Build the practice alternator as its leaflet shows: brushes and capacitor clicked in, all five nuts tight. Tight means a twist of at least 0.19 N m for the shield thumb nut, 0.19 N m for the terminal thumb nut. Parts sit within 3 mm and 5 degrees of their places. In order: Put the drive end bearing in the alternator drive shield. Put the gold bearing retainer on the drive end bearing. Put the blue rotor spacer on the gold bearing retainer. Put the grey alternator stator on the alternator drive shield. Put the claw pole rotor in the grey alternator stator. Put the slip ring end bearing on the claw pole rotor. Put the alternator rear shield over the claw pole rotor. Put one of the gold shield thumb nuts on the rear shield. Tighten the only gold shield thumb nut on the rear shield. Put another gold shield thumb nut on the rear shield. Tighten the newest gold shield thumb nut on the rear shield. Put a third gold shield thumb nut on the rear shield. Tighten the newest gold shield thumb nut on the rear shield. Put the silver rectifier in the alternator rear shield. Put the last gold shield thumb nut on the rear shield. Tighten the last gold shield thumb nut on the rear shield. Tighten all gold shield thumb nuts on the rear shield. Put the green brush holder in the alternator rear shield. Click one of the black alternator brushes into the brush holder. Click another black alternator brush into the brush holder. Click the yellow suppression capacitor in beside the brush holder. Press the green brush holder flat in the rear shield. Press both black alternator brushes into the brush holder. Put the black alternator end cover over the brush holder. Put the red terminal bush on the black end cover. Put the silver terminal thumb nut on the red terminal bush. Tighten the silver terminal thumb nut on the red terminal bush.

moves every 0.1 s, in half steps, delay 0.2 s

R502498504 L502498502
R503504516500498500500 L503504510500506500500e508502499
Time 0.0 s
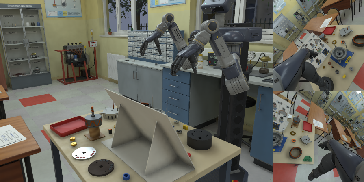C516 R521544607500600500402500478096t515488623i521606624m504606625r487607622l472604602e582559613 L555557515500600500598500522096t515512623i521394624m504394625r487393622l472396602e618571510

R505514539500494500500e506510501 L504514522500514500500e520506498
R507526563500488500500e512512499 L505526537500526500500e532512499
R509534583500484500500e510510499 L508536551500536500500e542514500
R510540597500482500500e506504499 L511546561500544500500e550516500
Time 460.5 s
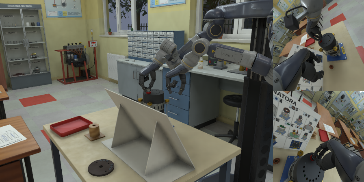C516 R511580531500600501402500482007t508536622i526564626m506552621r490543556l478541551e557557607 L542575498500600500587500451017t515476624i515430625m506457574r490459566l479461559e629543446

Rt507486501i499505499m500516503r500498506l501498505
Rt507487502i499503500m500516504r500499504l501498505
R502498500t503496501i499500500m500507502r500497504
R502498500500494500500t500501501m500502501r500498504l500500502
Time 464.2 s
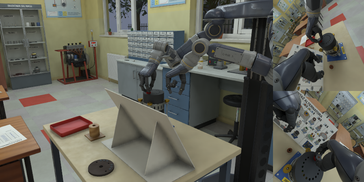C516 R513581529501600500429500430013t509533623i524558623m504564625r490543556l478542551e557555617 L542575498500600500587500451017t515476624i515430625m506457574r490459566l479461559e628543446

hold
hold
Rt511517494i498494498m501490496
Rt499500500i500499500m500499500
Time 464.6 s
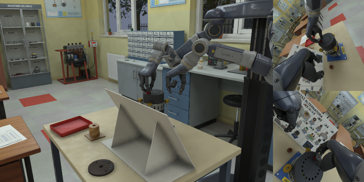C516 R513581529501600500430501429013t510533623i525558623m504564625r490543556l478542551e557555617 L542575498500600500587500451017t515476624i515430625m506457574r490459566l479461559e629543446

Rt500499500i500501500m500501500
Rt501498500i500503500m499502500
Rt502497500i500505500m500503500
Rt503491500i500510501m500508500r500499502l500499501
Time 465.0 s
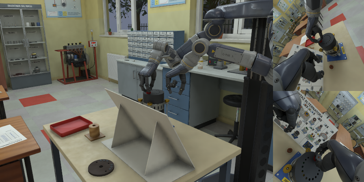C516 R513580528501600500429500429016t508531623i525559624m504565625r490543556l478542551e557555617 L542575498500600500587500451017t515476624i515430625m506457574r490459566l479461559e629543446

Rt505488500i499513501m501508500r500497503l500500503
Rt504492501i499508501m502504500r500498506l500499503
Rt503497501r500499504l501498506
Rr500500503
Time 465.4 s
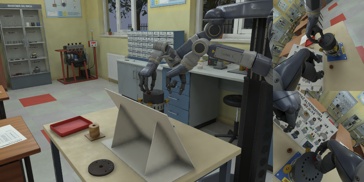C516 R513580528501600500429501430033t511523623i525569624m504573625r490541558l478541552e557555617 L542575498500600500587500451017t515476624i515430625m506457574r490459566l479461559e629543446

R500494502500502500500t501501500r500500502l500500503
R498486502500504502500t501501500i500501500r500500502l500500502
R496476502502504502500r500500502 L508498501
R500466502r500500502 L522496500500496502500
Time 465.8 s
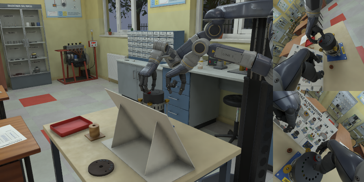C516 R513580529501600500428501431038t514520624i524573625m506573625r490540563l478540558e557555616 L542575498500600500587500451017t515476624i515430625m506457574r490459566l479461559e629543446

R504462504r500500502 L534494499500492502500
R509458507 L540492499500492500500
R522464522500498500500 L546492498500490500500
R538478543500496500500 L552492499500488500500
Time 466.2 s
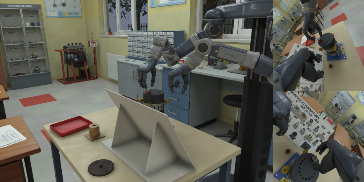C516 R512573529500600501427501432038t515520624i524574625m506573625r490540565l478539559e554551616 L546575498500600500589500455017t515476624i515430625m506457574r490459566l479461559e633545445

R555492561500496500500e532520553 L558490499500488500500
R566496574500494500500e543524562 L558488499500488500500
R569496580500494500500e553530561 L558490499500486498500
R571498580500494498500e561532558 L556492499500486498500e537502493
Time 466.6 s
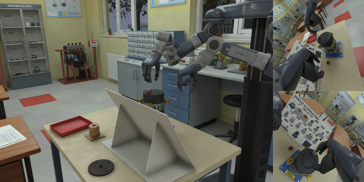C516 R520569537500600500429500430038t515520624i524574625m506573625r490540566l478539559e558554622 L556573497499600500592501462017t515476624i515430625m506457574r490459566l479461559e640547444

R571498579500492498500e568528554 L550494498498490500500
R569498578502492500500e574528551 L542498498498492500500
R564500572502494500500e575526543 L532504499500494498500
R555504561500494498500 L522508500500494498500
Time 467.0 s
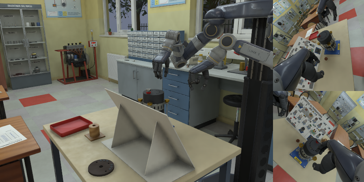C516 R536568556499600500433499426038t515520624i524574625m506573625r490540566l478539559e576562638 L569571497499600499596501471017t515476624i515430625m506457574r490459566l479461559e651549442

R538512543 L516514499
R522526524502498498500 L510518501500498500500
R509528509 L506514501
R504514502 L502506500
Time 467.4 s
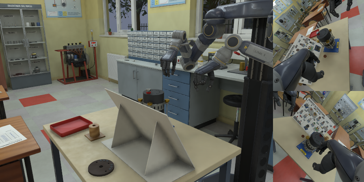C516 R546570568499600500435499424038t515520624i524574625m506573625r490540566l478539559e591568642 L573574497500600500597500475017t515476624i515430625m506457574r490459566l479461559e655552443

L502502500
hold
hold
hold
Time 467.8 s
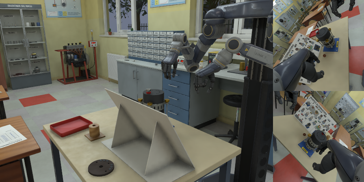C516 R547573568500600500435500424038t515520624i524574625m506573625r490540566l478539559e593569642 L574575496500600500597500475017t515476624i515430625m506457574r490459566l479461559e655552444

L502498500
hold
hold
hold
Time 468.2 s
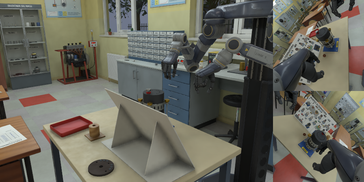C516 R547573568500600501435500424038t515520624i524574625m506573625r490540566l478539559e593569642 L574575496500600500597500475017t515476624i515430625m506457574r490459566l479461559e656552444

hold
hold
hold
hold
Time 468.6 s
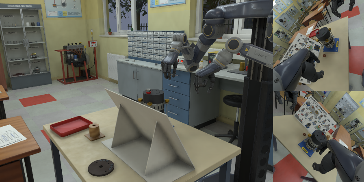C516 R547573568500600501435500424038t515520624i524574625m506573625r490540566l478539559e593569642 L574575496500600500597500475017t515476624i515430625m506457574r490459566l479461559e656552444

done
